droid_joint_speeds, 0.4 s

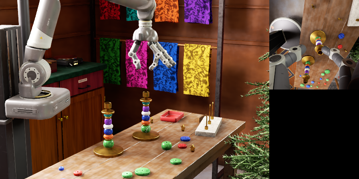R joints -12 10 12 97 -27 87 8, 514 189 317, 0 0 -100, 99 -15 0, 40, tips 0 -33 176, 30 125 157, 0 30 178, -30 125 157. Torso joints 733. Camera 934 -1740 669, -23 95 -23, 97 24 0

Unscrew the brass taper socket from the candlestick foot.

[0.04, -0.01, -0.12, 0.11, 0.08, -0.16, 0.62, 0.74, 0.000, 0.000, 0.000, 0.000, 0.000, 0.000, 0.000, 0.000, 0.000, 0.000, 0.000, 0.000, 0.000]
